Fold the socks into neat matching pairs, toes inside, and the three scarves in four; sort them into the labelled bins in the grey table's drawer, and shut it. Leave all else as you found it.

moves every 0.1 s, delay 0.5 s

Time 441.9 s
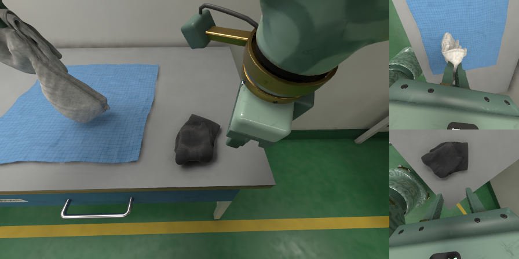C551 R519552291500596529536473589052e595497278 L418524322500600510532491594007e384489256 E500552

R536492504499513502500
R535493504498513502500
R535494504498513502500
R535494503498512502500
R535494503499512502500
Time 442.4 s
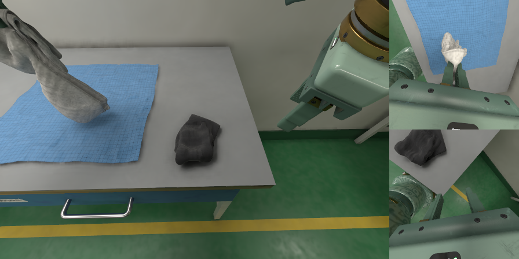C551 R540546294499597524559481578052e613503264 L418524322500600510532491594007e384489256 E500552

R533495503499512501500e513515485
R532497503499511501500e511517488
R531498503498511501500
R529497502498510501500
R527497502499509501500
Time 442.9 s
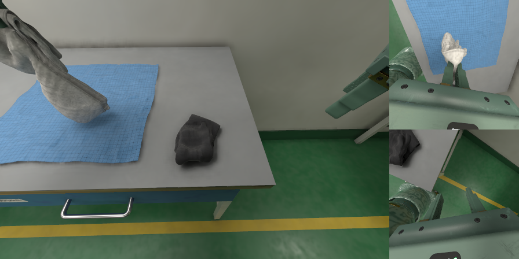C551 R560543296499598521577487562052e624509252 L418524322500600510532491594007e384489256 E500552

R525499502499509501500 L500500499
R522499501499508501500
R519499501500506501500
R511500500
R503500500500501500500
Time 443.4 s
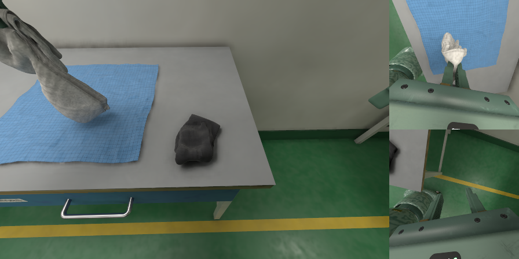C551 R577541298500598518589492546052e629517244 L418524322500600510532491594007e384489256 E500552

hold
hold
L505498502501503501500
L511498505501506501500e505502509
L514497507501508501500e505505513
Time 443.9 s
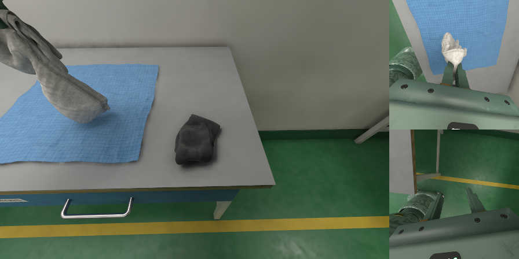C551 R586541298499598518593494536052e631519240 L418524322500600510532491594007e384489256 E500552

L515497507501509501500e506506515
R500499499 L516497507502510501500e507506515
L518497508502511501500e508507516
L520497509501511501500e510506517
L520497509502512502500e513503517
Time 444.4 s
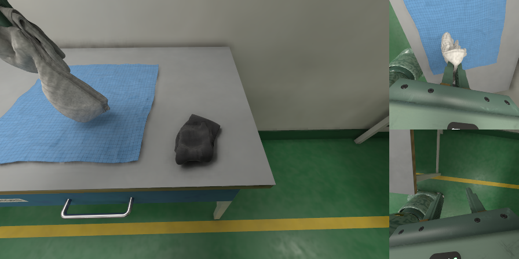C551 R586541298499598517593494536052e631519241 L422524324499599510538491592007e386489260 E500552

L520497509502512502500
L521497509502513501500
L522497509502513501500
L522498509502514502500
L522498509502514502500
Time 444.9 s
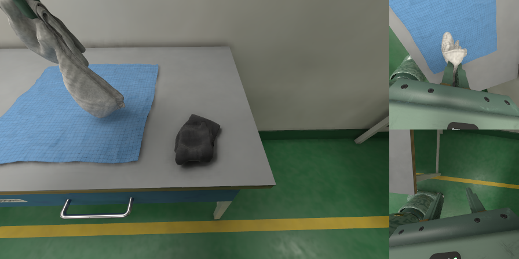C551 R586541299499598518593494536052e631519241 L431522329499599513556490582007e391492268 E500552

L522499508502514502500
L521499508502514502500
L521499507502514502500
L521499507502514503500
L520499507502514503500
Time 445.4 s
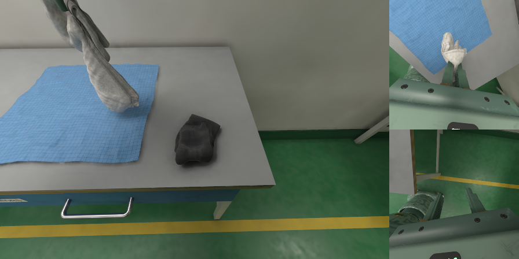C551 R586541298499598517593494536052e631519241 L443521334499599516575490565007e400493276 E500552

L520500506502513502500
L518499506502513502500
L517499505502512503500
L517499505502512503500
L516499504501511502500
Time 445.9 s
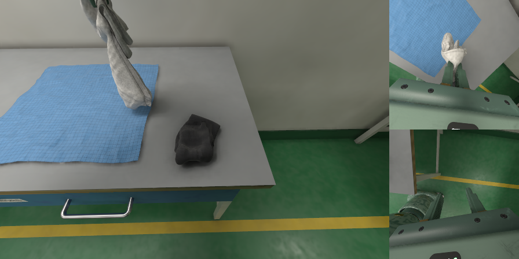C551 R586541298499598517593494536052e631519241 L455521339499598520590492543007e409494282 E500552

L514499504501510502500
L513500503502510502500
L513500502501510502500
L510499502501508502500
L509499502501506501500
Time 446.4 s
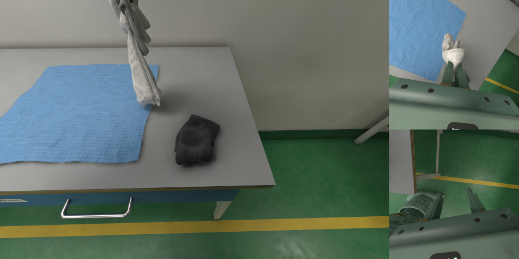C551 R586541298499598517593494536052e631519241 L465521342499597522598496521007e417496286 E500552

L505499501501504500500
hold
hold
hold
hold
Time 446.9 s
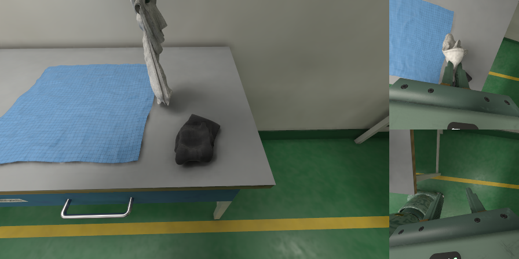C551 R586541298499598517593494536052e631519240 L472521344499597524600500504007e423498288 E500552

hold
hold
hold
hold
hold
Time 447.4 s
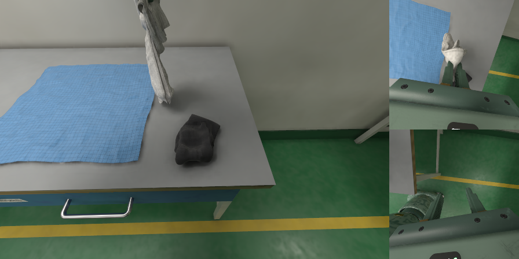C551 R586541298499598517593494536052e631519241 L473521345500597525600500502007e423498288 E500552

hold
hold
hold
hold
hold
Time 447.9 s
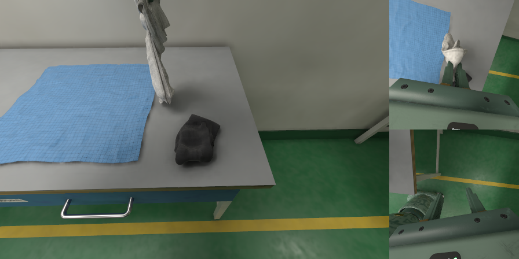C551 R586541298499598517593494536052e631519241 L473521345500597525600500502007e423498288 E500552

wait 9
B503499500
B507499501
B510498501
B512497501
B514497502
B516497502
B517496502
B517496502
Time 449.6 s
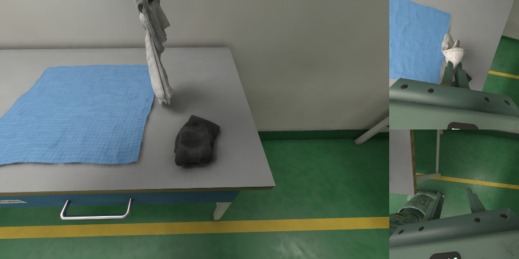C551 R586541298499598517593494536052e631519241 L473521345500597525600500502007e423498289 E500552

B517496502
B516496502
B514497502
B511498501
B508498501
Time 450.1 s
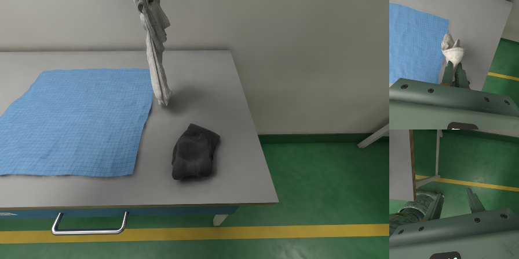C551 R586541298499598517593494536052e631519241 L473521345500597525600500502007e423498289 E500552

B505499501
hold
hold
hold
hold
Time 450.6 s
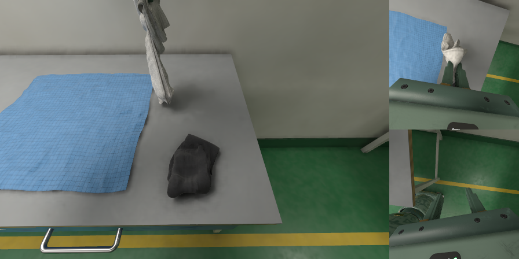C551 R586541298499598517593494536052e631519241 L473521345500597525600500502007e423498288 E500552

hold
hold
hold
E500498
E500490
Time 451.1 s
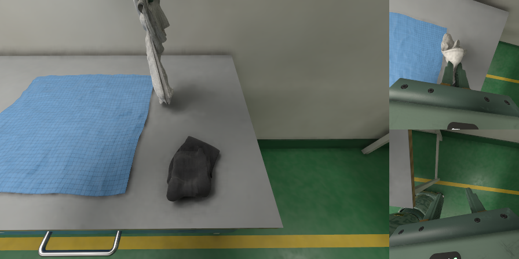C551 R586541298499598517593494536052e631519241 L473521345500597525600500502007e423498288 E500552

E500482
E500484
hold
hold
hold
hold
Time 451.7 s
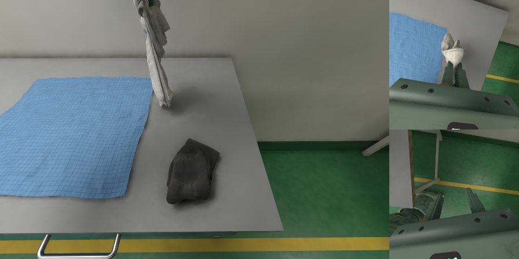C549 R586542298499598517593494536052e631520240 L473522344500597525600500502007e423499288 E500550

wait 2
L505502499499501499500
L511504499499501497500
L515506499499501496500
L516507499498502495500
L517508499498502495500
L517509499498501495500
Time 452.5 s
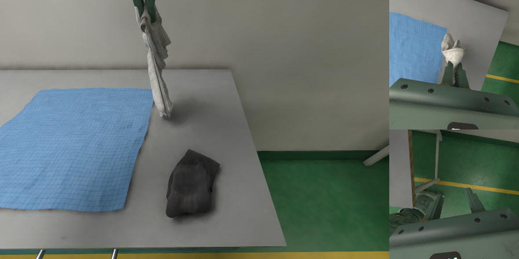C547 R586542298499598517593494536052e631521240 L473522344500597525600499502007e423500287 E500548

L519510499499501495500
L520511499500501495500
L520512499500501495500
L520513499499501495500
L521514499499501495500
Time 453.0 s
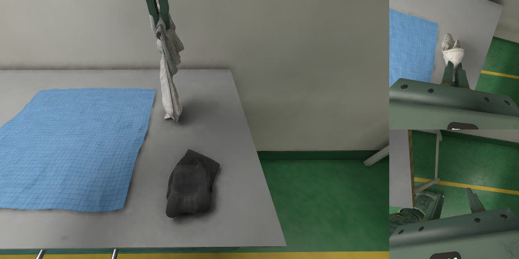C547 R586542297499598517593494536052e631521240 L481527343509597521600491499007e427503290 E500548

L522514499499501495500
L522514499499501494500
L522515499499501494500
L523515499499501494500
L524514498499500494500
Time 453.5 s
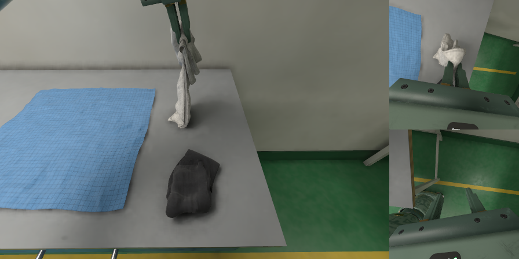C547 R586542298499598517593494536052e631521240 L493534343517597519598483498007e430509293 E500548

L525514499499500494500
L527513499499501493500
L527512499499501493500
L527512498499501493500e512510502
L525512498498501493500
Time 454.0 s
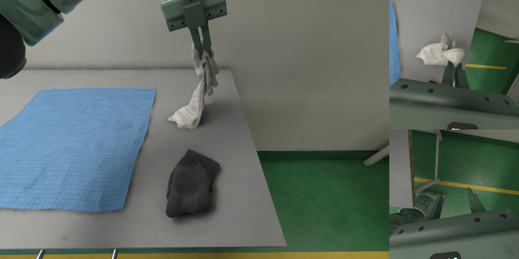C547 R586542297499598517593494536052e631521240 L505543343527595517596473498007e435517295 E500548

L524512499498501493500
L522512499499501493500
L519513499499501493500
L515514499499501494500
L512514499499500495500
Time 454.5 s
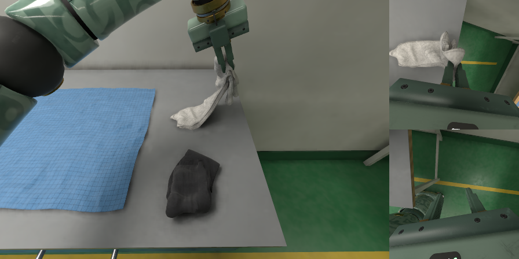C547 R586542297499598517593494536052e631521240 L520550343539591514592461497007e443523296 E500548

L510515499499500497500
L508516499499501498500
L506517498499501498500
L505516499499500498500
L504514499499500498500
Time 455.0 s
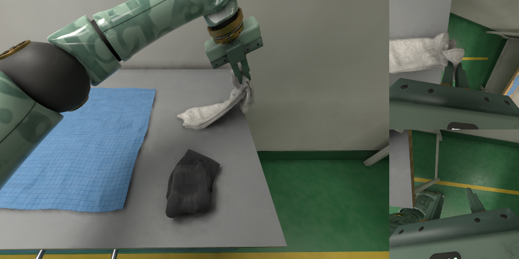C547 R586542297499598517593494536052e631520240 L531558343549587510587451497007e447531297 E500548

L503512499499500499500
L501507500
L500502499
hold
hold
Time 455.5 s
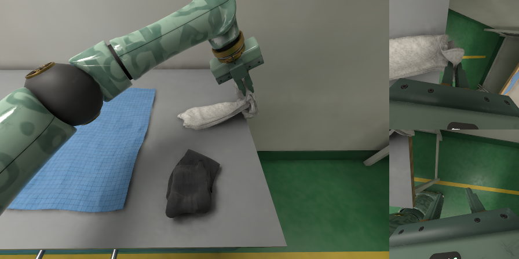C547 R586542297499598517593494536052e631520240 L535567342552585508585448498007e449537297 E500548

hold
L499502500500500501500
L498505500499500504500
L498508499499500506500
L498509499500500506500
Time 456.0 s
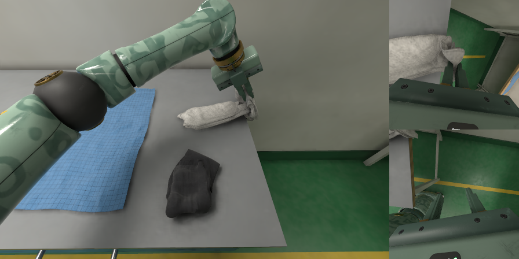C547 R586542297499598517593494536052e631520240 L535570342553585507585447498007e449539297 E500548

L497509500500500507500
L496509499499500508500
L495508499499500509500
L493508499499500510500
L492507499499500510500
L491507499499500510500
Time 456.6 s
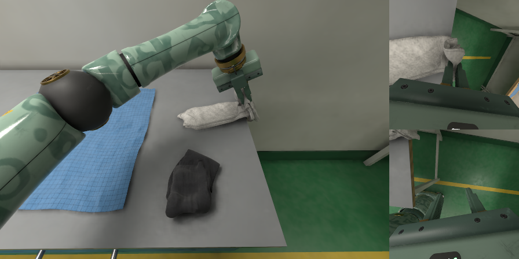C547 R586542297499598517593494536052e631520240 L534574342545589506589455499007e453538296 E500548

L489506500500500510500
L489505500500500509500
L490504499500500508500
L491503499500500507500
hold
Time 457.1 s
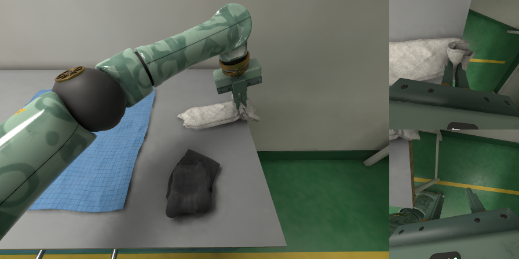C547 R586542297499598517593494536052e631520240 L531579342529596504596471500007e460536294 E500548

L497502500
hold
hold
hold
hold
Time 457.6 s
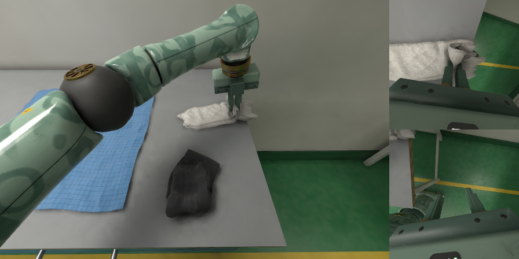C547 R586542297499598517593494536052e631520240 L526581342515599504599485500007e463534293 E500548

L498501500499500501510
L498501500499500501523
L500499499
L500494499
L499485499e500488499
L498477499501500500505
L497473499
L495475499
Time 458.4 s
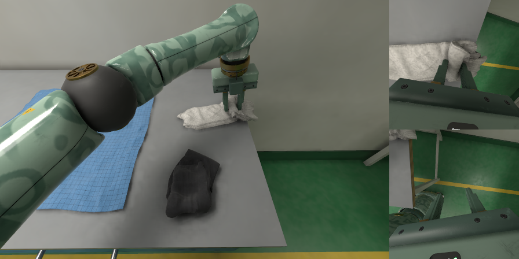C547 R586542297499598517593494536052e631520240 L525581342514599503599486500030e464534293 E500548

L489481498499499500500
L483486496
L477489493500499501500
L471491491500499501504
L467493490499499500500
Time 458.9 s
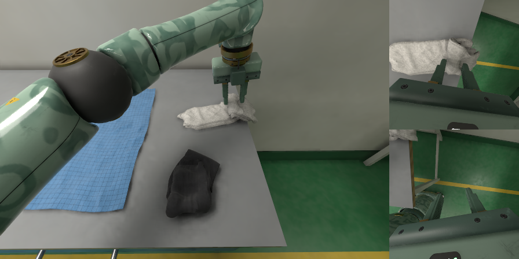C547 R586542297499598517593494536052e631521240 L524571342514599504599486500035e463527293 E500548

L466494490499499500500
L468496491499498501500
L471498492
L473501493498499500500
L475503494497498500500
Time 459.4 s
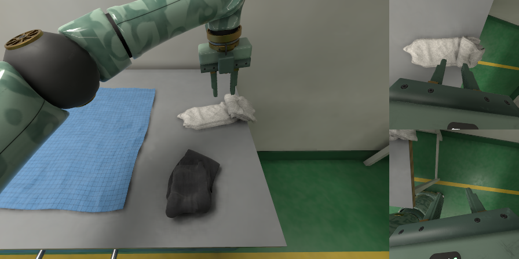C547 R586542297499598517593494536052e631521240 L512564339514599504599486502039e445525297 E500548

L478503495497498500500e479497497
L480503496498498500500e481498497
L482503497499498501500
L485504497498499501500
L492502498499499500500
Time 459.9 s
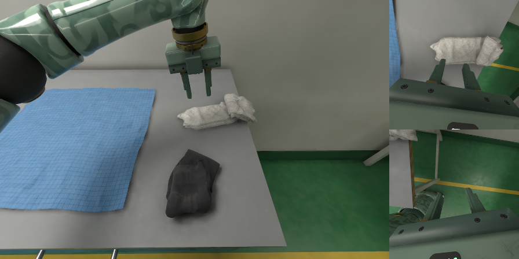C547 R586542297499598517593494536052e631521240 L496563335513599502599487505039e428526297 E500548

hold
L500499500500500500500
L500499500
L500500499
L501504500500499500500
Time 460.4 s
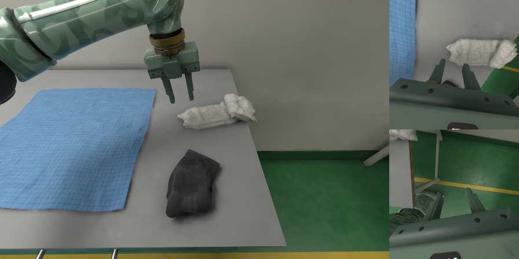C547 R586543298499598517593494536052e631521240 L486566333513599499599487509039e420526295 E500548

L503508502500497500504
L504512503501496500500
L504514503501496500500
L504515502501495500500
L503516501501495499503
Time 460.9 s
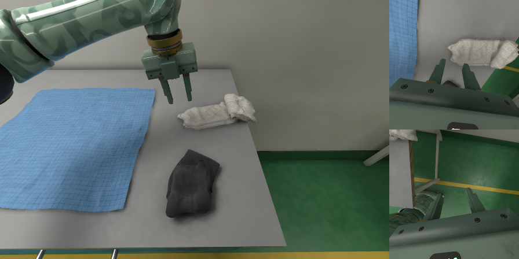C547 R586542298499598517593494536052e631521240 L486566333513599499599487509039e420526296 E500548

L502517500501497499500
L500515500
L500513500500499500500
L500510500
L500506499
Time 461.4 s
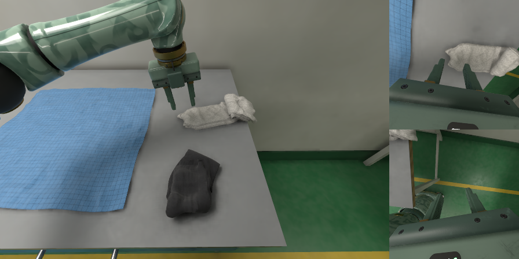C547 R586542298499598517593494536052e631521240 L489574335513599502598487517046e421531296 E500548

hold
hold
hold
L500500500
L500501500
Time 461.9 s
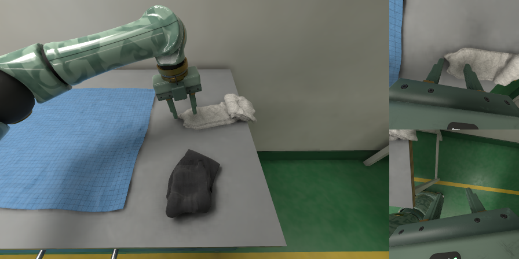C547 R586542298499598517593494536052e631521240 L489581335514599502597486520046e420536296 E500548

L500501499
L500501499
L499502499
L499502500
L500502500
L500502499
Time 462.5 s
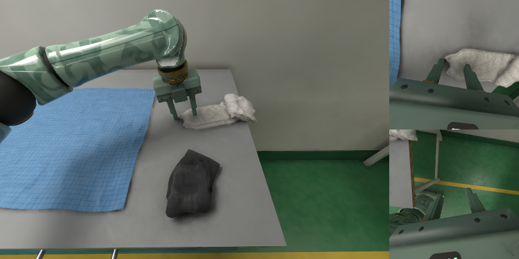C547 R586543298499598517593494536052e631521240 L489582335514599502597486520046e420536296 E500548

L500502499
L500502499
L501502500500500500492
L501502500
L502502500500500500496
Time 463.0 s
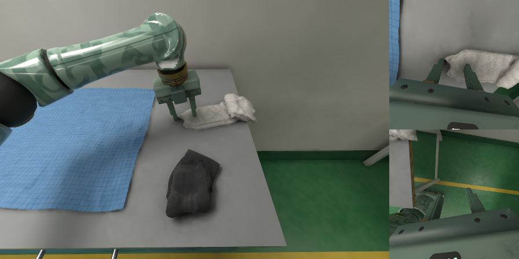C547 R586543298499598517593494536052e631521240 L489583335514599502597486520046e420537296 E500548

L503502500
L504502500500500500494
L504502500
L503501500500500499495
L503502500
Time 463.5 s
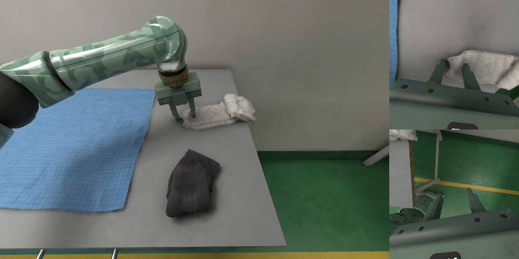C547 R586542298499598517593494536052e631521240 L489584336513599502597486520035e421537297 E500548

L503502500500500500495
L504502500
L503501500500500500494
L503501499
L502502499
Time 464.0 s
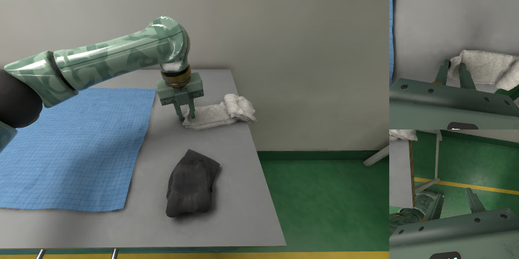C547 R586543298499598517593494536052e631521240 L490584336513599503597486520024e422537297 E500548

hold
hold
L501502499500501500493
L501501499500501500493
L500502500499500500500
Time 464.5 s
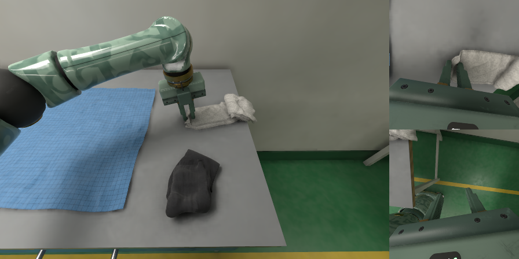C547 R586542298499598517593494536052e631521240 L492584336513599503597486520013e423537297 E500548

hold
hold
hold
hold
hold
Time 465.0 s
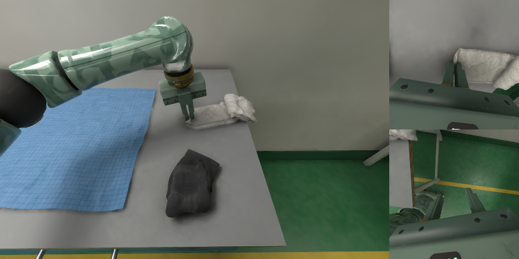C547 R586543298499598517593494536052e631521240 L492584336514599503597486520005e423537297 E500548

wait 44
L497497500
L495494499
L493493499501500500500
L492492499
L489493500
L488494499
L486495499
L484496498
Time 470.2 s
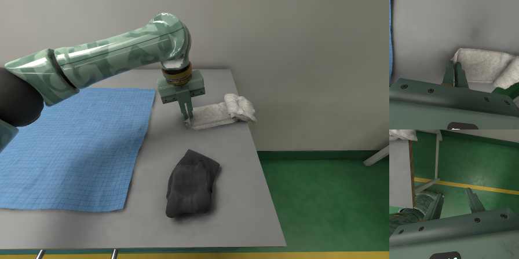C547 R586542297499598517593494536052e631521240 L490582336514599503597486520005e422536297 E500548

L482497498
L481497498
L481497497
L481497497
L481498498
